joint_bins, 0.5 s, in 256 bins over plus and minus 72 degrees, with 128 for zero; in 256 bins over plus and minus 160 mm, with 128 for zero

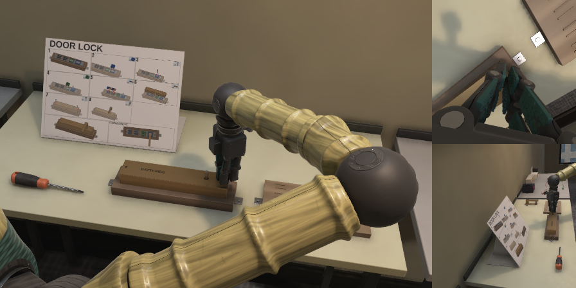R joints 141 55 36 116 -71 -72 92, 647 -344 85, 2 -1 -100, -73 -68 0, 7. Torso joints 520. Base. Camera -261 -536 910, 76 19 -62, 28 -96 5

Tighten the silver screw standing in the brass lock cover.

136 123 116 129 134 134 222 0 129 128 128 128
